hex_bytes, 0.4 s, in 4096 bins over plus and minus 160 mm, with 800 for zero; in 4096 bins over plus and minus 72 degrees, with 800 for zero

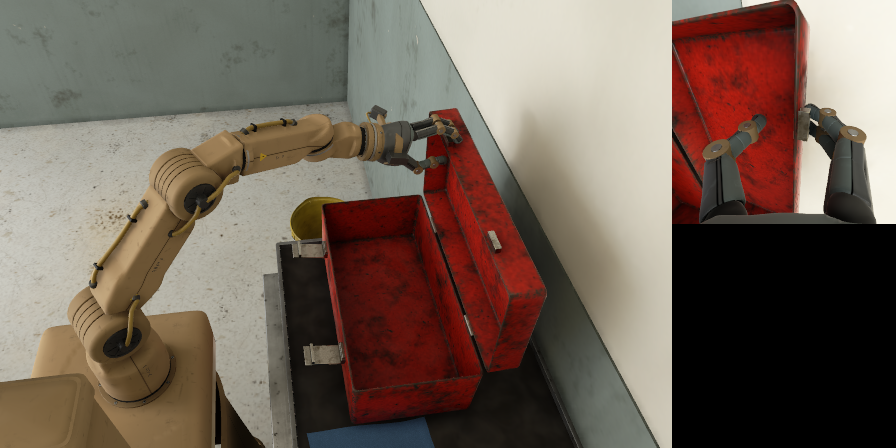R 184 571 696, 94 26 21, 25 -97 5, 36, tips 0 -25 122, 10 26 123, -10 25 123. Camera 886, 0 74 68, 100 0 0

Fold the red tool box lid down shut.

85F65548586179B823A108007EF7FF8008127F980081E801
